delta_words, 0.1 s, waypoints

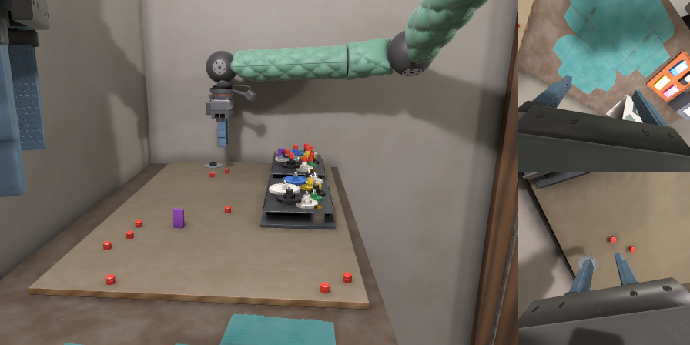R -101 254 1281, 0 100 -1, -8 -1 -100, 40. L -150 59 275, 0 100 0, 34 0 -94, 110. Base. Camera 1153, 0 26 97, 100 0 0

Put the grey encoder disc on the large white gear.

R left 26 down 14 away 40 tipaway 0 L right 1 tipaway 0 B500500500
